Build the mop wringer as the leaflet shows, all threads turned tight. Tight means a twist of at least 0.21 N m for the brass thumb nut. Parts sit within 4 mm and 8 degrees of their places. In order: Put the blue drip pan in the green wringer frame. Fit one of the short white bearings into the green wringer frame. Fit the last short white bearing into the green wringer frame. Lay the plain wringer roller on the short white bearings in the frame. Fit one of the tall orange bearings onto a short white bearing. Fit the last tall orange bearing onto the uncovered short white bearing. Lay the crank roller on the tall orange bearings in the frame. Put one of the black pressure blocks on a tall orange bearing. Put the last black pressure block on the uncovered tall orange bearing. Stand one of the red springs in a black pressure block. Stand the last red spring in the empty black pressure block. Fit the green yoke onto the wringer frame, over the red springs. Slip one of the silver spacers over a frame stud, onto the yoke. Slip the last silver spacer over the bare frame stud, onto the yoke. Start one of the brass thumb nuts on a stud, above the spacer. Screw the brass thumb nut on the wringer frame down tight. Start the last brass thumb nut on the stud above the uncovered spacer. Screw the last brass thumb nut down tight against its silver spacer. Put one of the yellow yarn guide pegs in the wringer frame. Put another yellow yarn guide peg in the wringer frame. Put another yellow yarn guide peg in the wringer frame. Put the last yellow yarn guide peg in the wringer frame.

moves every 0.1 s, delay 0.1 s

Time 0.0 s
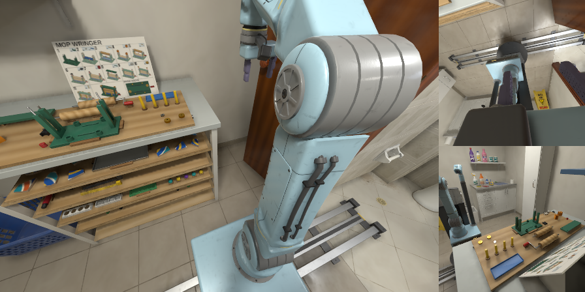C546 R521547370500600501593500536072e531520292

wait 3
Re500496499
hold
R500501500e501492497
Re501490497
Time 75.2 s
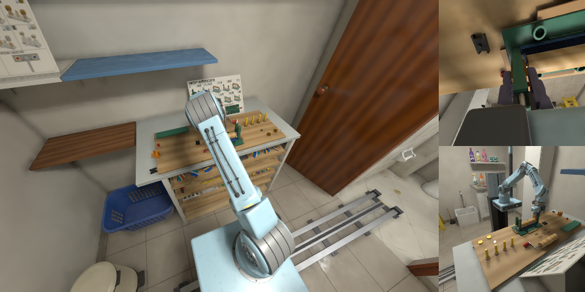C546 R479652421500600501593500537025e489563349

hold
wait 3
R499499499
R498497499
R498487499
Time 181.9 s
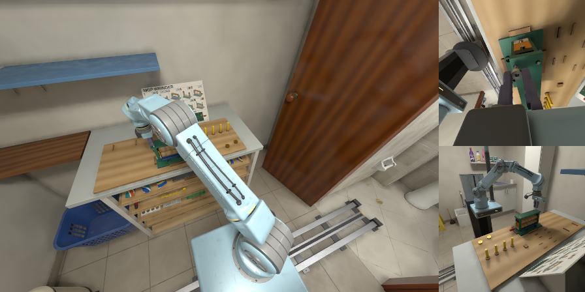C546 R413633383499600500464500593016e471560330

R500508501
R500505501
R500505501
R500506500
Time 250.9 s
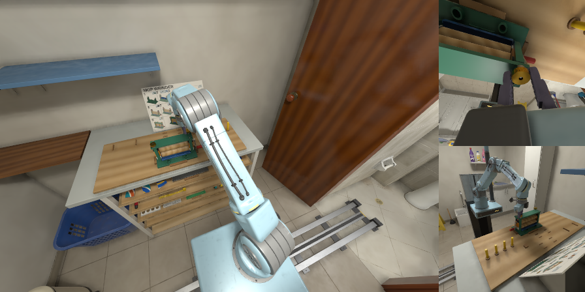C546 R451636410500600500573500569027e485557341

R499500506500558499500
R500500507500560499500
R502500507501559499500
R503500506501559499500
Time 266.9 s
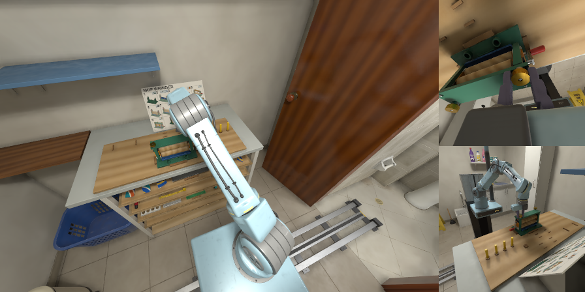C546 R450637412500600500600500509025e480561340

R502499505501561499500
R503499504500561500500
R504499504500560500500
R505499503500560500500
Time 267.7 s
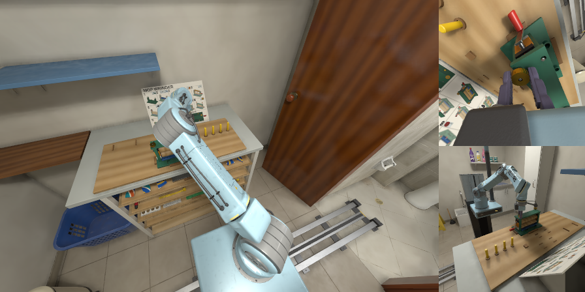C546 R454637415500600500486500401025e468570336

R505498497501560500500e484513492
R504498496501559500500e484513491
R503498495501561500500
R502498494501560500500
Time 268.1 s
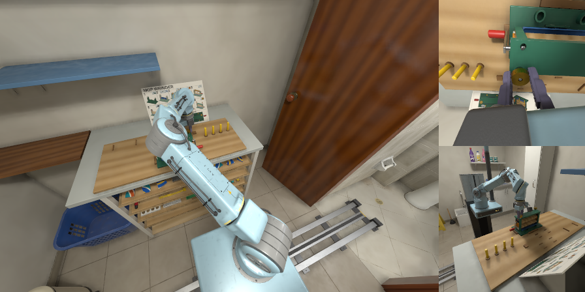C546 R456637413500600499414499449025e461576333

R501498495501549499500
R500498497501525499500
hold
R500498500
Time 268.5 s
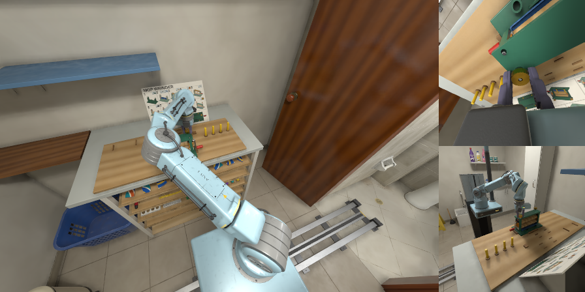C546 R456637412500600500400500502025e456581330

hold
R501498501500491500510
R503498504500474500500
R503498506500458500500
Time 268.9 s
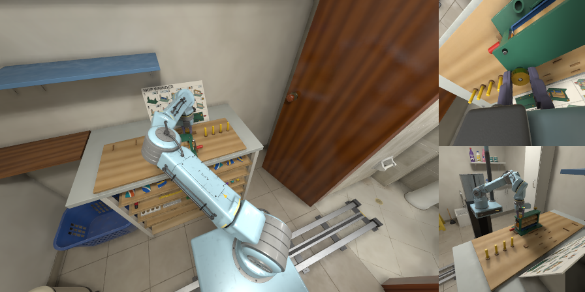C546 R457637412500600500400500492028e456581331

R500500507499448500500
R497501507499445500500
R494501506500444500500e513491509
R493501504500444500500e512492507
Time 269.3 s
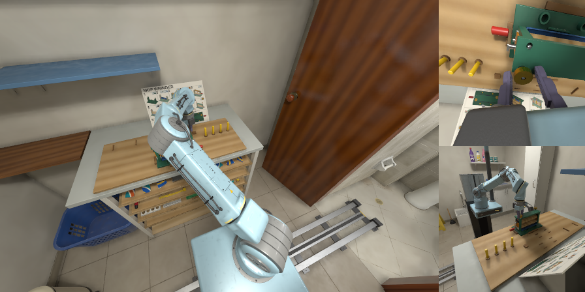C546 R456637415500600500434500425035e463574334

R492500503499444500500e513492508
R492499502499443500500
R492500500499444500500
R492501498499444500500
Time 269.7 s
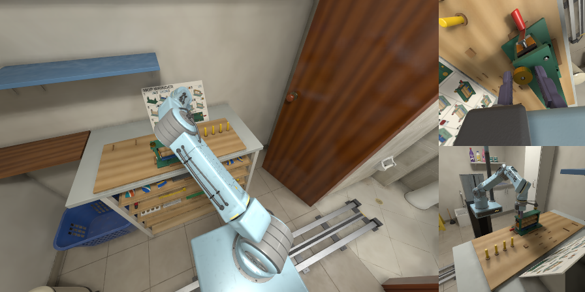C546 R453637416500600500513500401035e468570338

R492501496500443500500
R493500494500443501500
R495500493499444500500
R497500493499444500500
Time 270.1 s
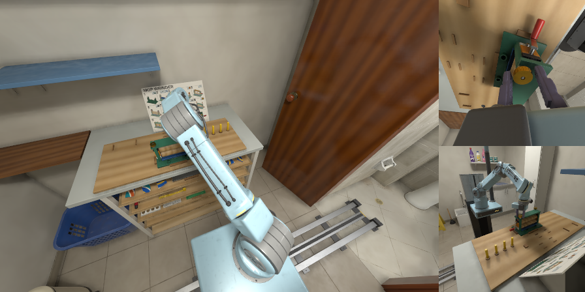C546 R450637414500600500583501445035e474566339

R498500492499444500500
R500500491500444500500e511489499
R501500492500444500500e511489499
R503500492499444500500
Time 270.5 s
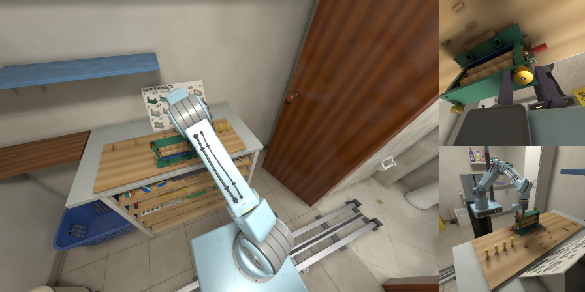C546 R449637411500600500597500526035e479561340

R505499493499444500500
R506500494500444500500
R506500496500444501500
R508500497499444501500
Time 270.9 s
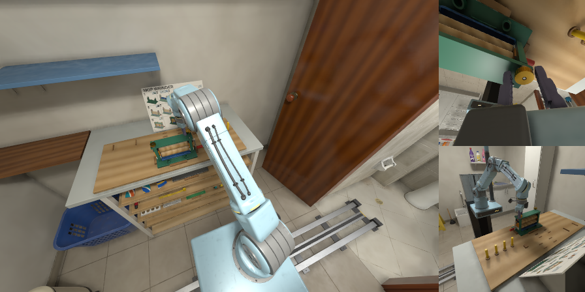C546 R451637408500600500544500590035e486556341

R509500499499444500500
R507500501500444500500
R506501504500445500500
R505500505499455500484
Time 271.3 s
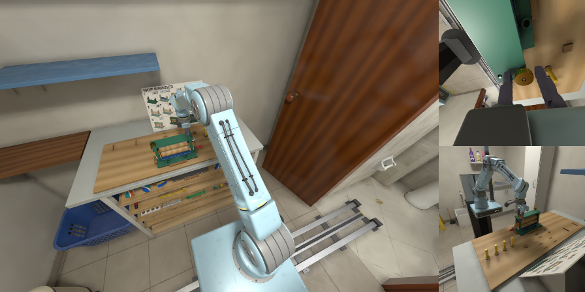C546 R455637408500600500462500593035e495554344

R502500503499476500500
R500500501500493501500
hold
R499500498500507500500
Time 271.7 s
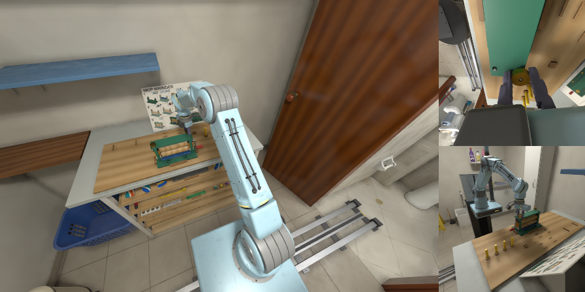C546 R456637409500600500435500576026e498555347

R497500498500524500500e489499494
R496500498500541500490
R494500498500552500500
R494500499500555499500
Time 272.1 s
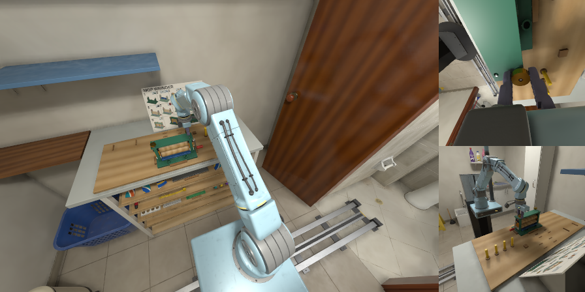C546 R454637409499600500471500596026e495555345

R494500500500556499500
R494500501501556499500
R495500502501556499500
R496500503500556500500
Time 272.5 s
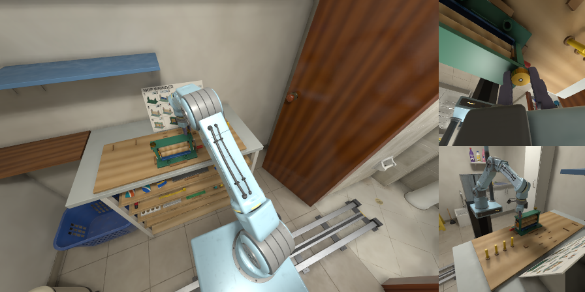C546 R452637409500600500550500586026e488557342

R496500504500557500500
R497500505501556499500
R499500506501557499490
R500500506500557500500e483511496
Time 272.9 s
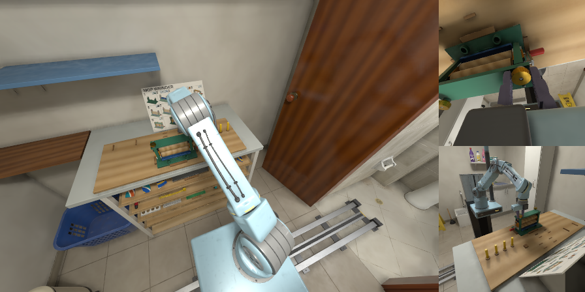C546 R450637411500600500598500520027e481560340

R501500506500556500500e483512496
R502500506501547499500
R502500503501526499500
hold
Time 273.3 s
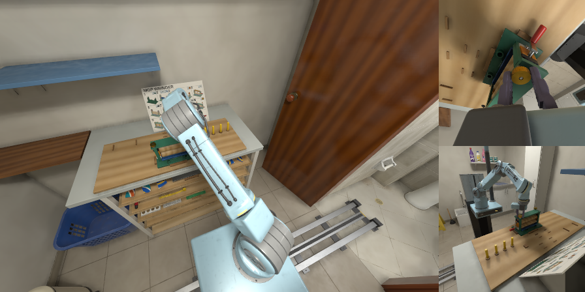C546 R450637413500600500587500450028e475564339

hold
R501500501500513500500
R502500503500525500500
R502500502500519500500
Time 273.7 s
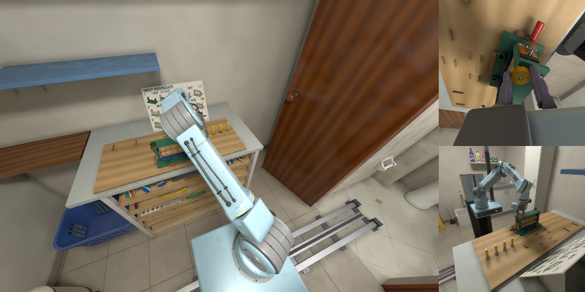C546 R451637414500600500578500437027e474565338

hold
hold
R501500501500514500500
R502500502500525500500
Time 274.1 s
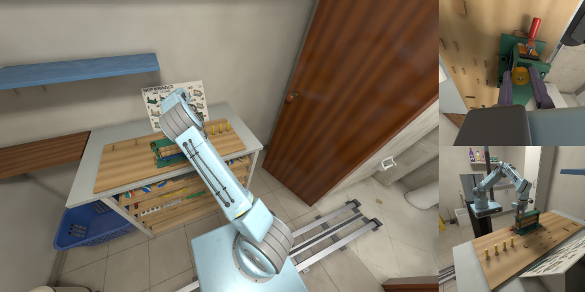C546 R451637414500600500568500427026e473566338

R502500501500518500490
R501500500
hold
hold
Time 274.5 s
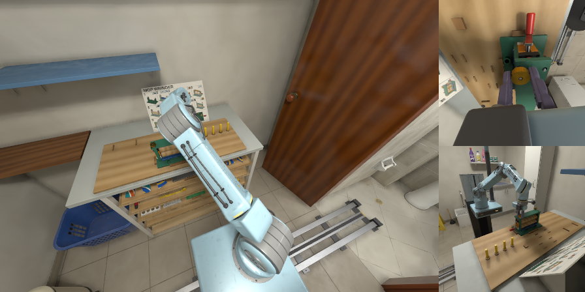C546 R452637415500600500552500414026e471567338

hold
hold
R500500500500501500510
R500500500500501500509
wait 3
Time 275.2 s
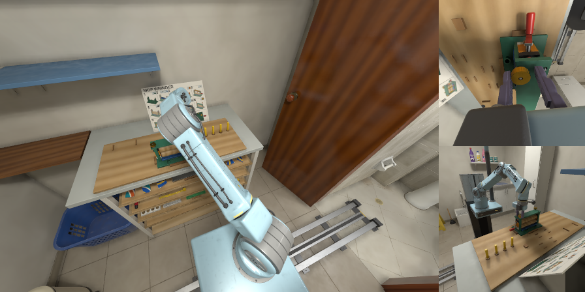C546 R452637415500600500551500414035e471567338

hold
R500500501
R499497502
R499487502
R501477502500499500500
R510473506500495499500
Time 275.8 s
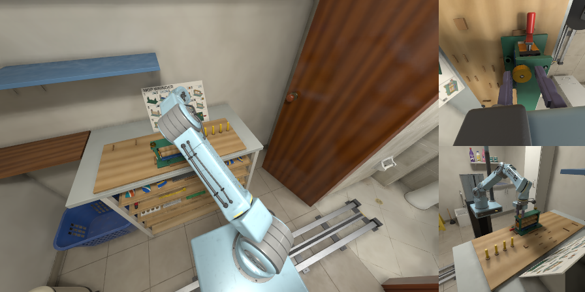C546 R451635415500600500551500414035e472567338

R519476513500490499490
R529487520501484499500
R535497524502477498500
R538504526502474497500
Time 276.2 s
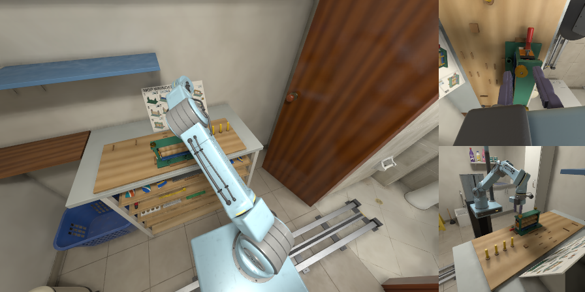C546 R459625421501600501563500422028e478564342

R537508526502474498500
R537511525503474499500
R536512525503474499500
R536513525503474498500
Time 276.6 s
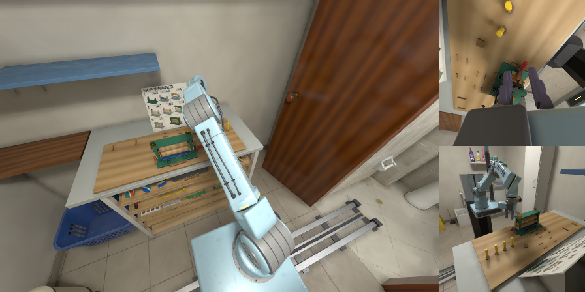C546 R475628432503600506588500453025e488565350

R536514526503474499500
R535514525503474500500
R535514525503474500500
R534515525504474500500
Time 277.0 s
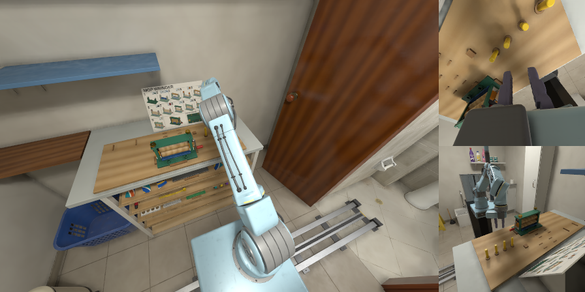C546 R491634443501599511600500490025e499569358

R534517523504475500500
R533521522503477501500
R528525520502482501500
R518523513501489500500
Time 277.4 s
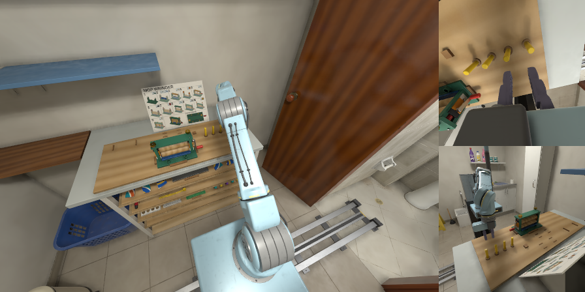C546 R505642454495599515596500528025e512576366

R508518506501496500500
R502510502
hold
R500500500500500500500
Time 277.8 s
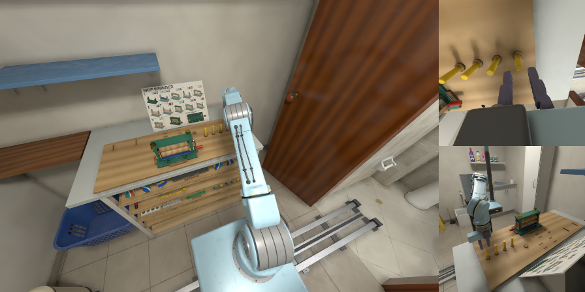C546 R510649458494598516593500537025e517582370

hold
R500501500
R500509502
R501516503e497512504
R502517503
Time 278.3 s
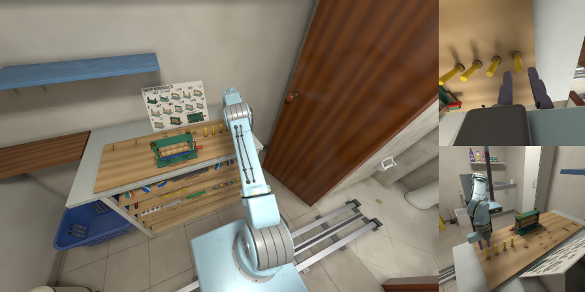C546 R510651458494598516593500537025e517583371

R502513502
R502507501
hold
hold
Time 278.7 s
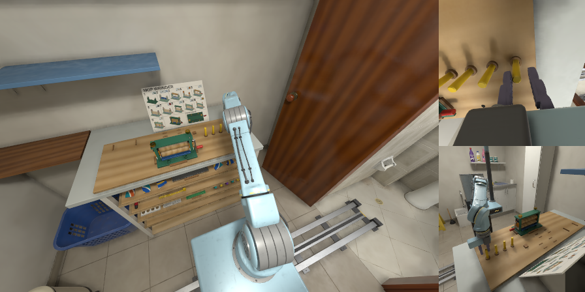C546 R511657459494598516593500537025e516586372

R500500500500500500475
hold
hold
hold
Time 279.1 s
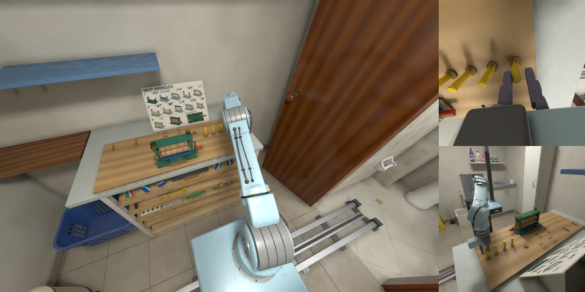C546 R511656459493598516593500537015e516586372

hold
hold
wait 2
R500487500
R499474500
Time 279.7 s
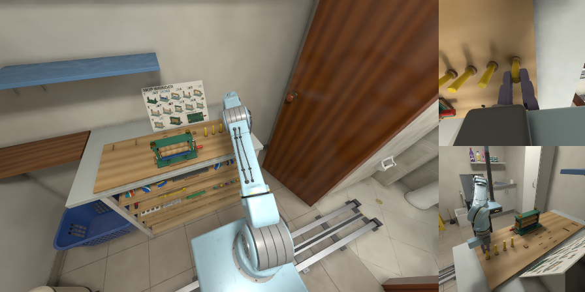C546 R511656459494598516593500537013e516586372

R499464499
R496463496
R487464487499499500500
R477466476499498500500
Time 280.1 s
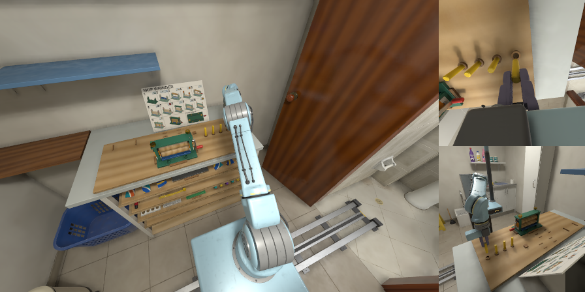C546 R511643458493598516593500537013e516581369

R470473468500496500500
R467479465500495500500
R466484464500496500500
R466486464500496500500
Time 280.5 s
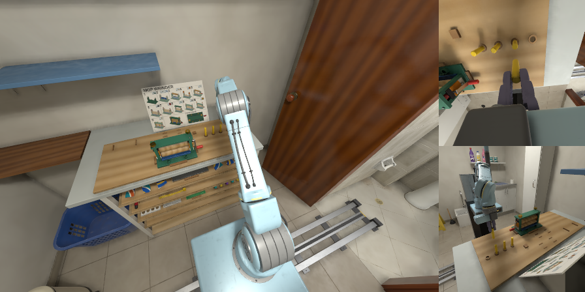C546 R499631446493598516591500542013e509564358

R465486462500495500500
R464486462500495500500
R464486463499496500500
R465486463499496500500
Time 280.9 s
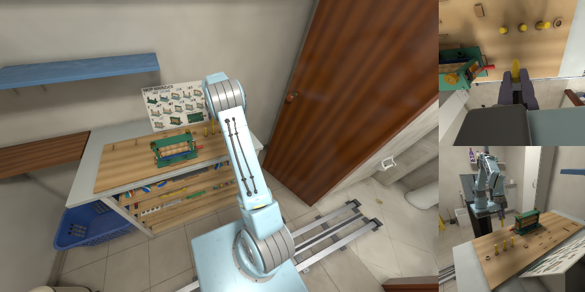C546 R484625429491598516588500548013e503551345

R465486464500495499500
R464486463500495500500
R465487463500495500500
R465488463500495500500e488488473
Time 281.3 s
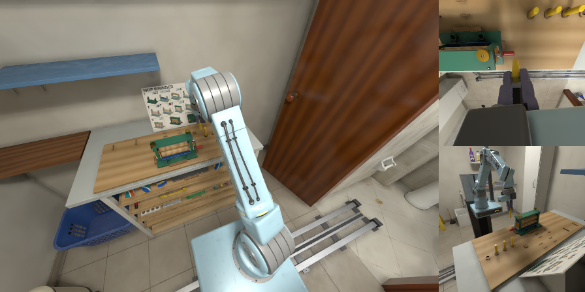C546 R468619413491598515584500553013e498542332

R464491463500496500500
R465497464500497500500
R473507471499498500500
R480518479499498500500
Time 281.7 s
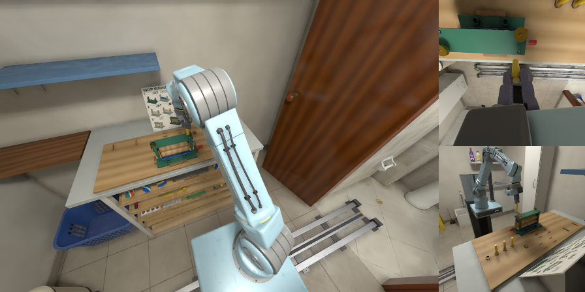C546 R453615397490598515581500559013e494538321

R489529490500499500500
R497534497
R501536500
R501537500
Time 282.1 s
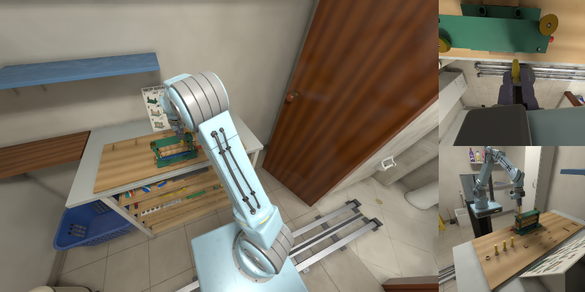C546 R448624391490598514580500560013e490539321

R500537500
R500534500
R501529500
R500521499
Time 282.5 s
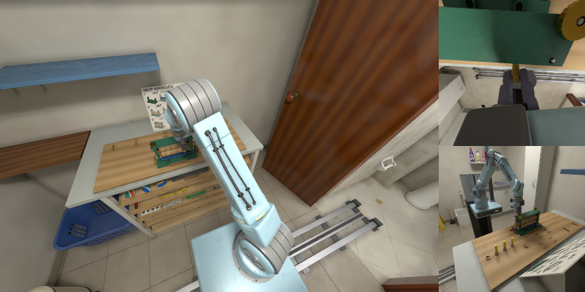C546 R448642391490598514580500560013e486545326

R500511499
R500503500
hold
hold
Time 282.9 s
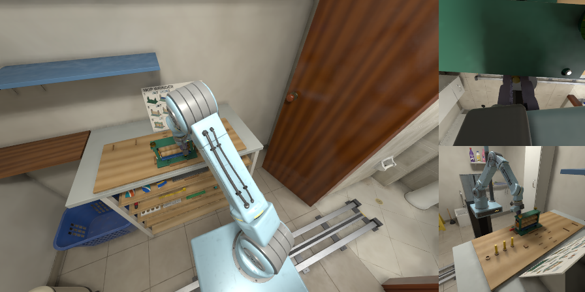C546 R448648391490598514580500560013e484547328

hold
R500501501
R499503501
R499505501
R500506500
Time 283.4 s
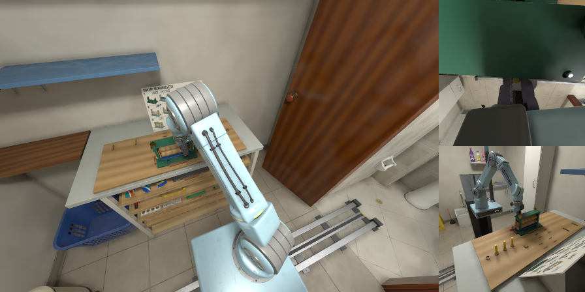C546 R448648391490598514580500560013e484547328

R500506500
R500506500
R500505500
R500506500
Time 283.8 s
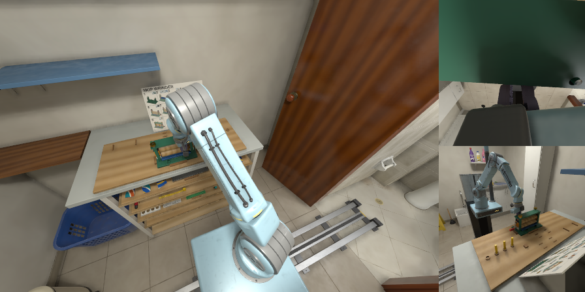C546 R448651391490598514580500560013e483549329

R500507500
R500508499
R500508499
R500508499
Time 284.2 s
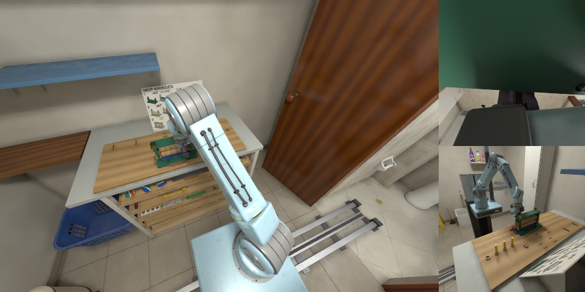C546 R447653391490598515580500560013e483549330

R500509500
hold
hold
R500505499
R500503499
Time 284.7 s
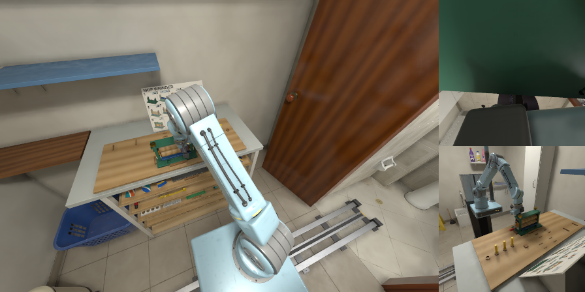C546 R447654391489598515580500560013e483550331

R500501499
R500499499
R500498499
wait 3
R500499500500500500510
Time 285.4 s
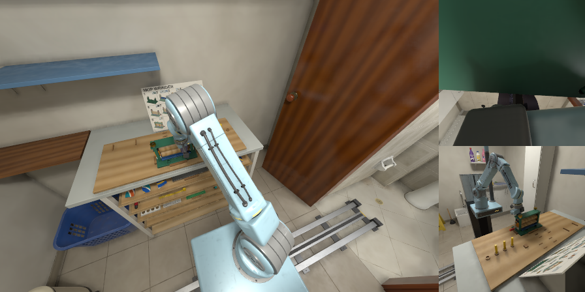C546 R448653391490598515580500560013e483550330

R500499500500500500508
R501499500
hold
hold
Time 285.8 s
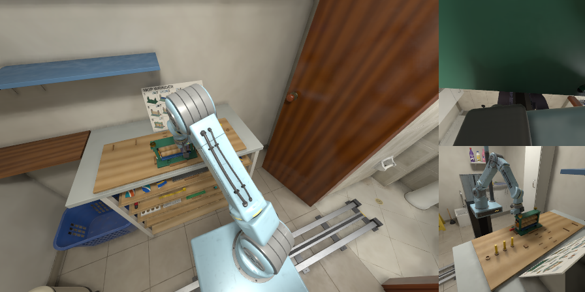C546 R448653391490598515580500560021e483549330

hold
R499500499
R498498498
R498487499
R499475500
R500466500
